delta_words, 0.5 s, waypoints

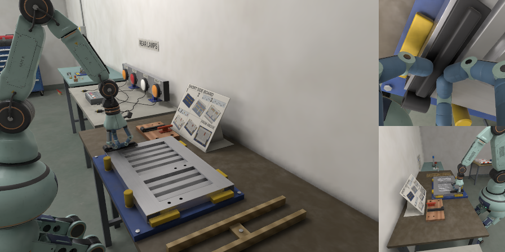R -299 510 1063, 9 99 -5, 49 -9 -87, 9, tips 0 -19 133, 8 7 130, -5 6 131. Base. Camera 1347, -1 37 93, 100 1 0

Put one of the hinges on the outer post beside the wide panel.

R right 1 down 6 away 1 tipaway 0 close 9t500508495i496496496m506493493 B500500500
